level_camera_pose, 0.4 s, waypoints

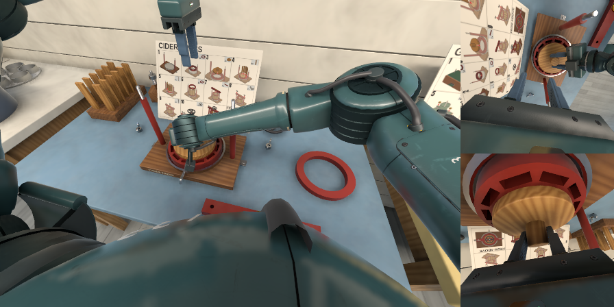R -123 398 403, -17 72 67, -97 0 -25, 38. L -106 183 478, 1 100 0, -24 0 -97, 42. Base. Head 14 51. Camera 1215, 0 77 63, 100 0 0
R469599351483572567403500475038 L474546369501600500476500403042 B500500500 E500500

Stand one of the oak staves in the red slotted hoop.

R469595350483572567403500475054
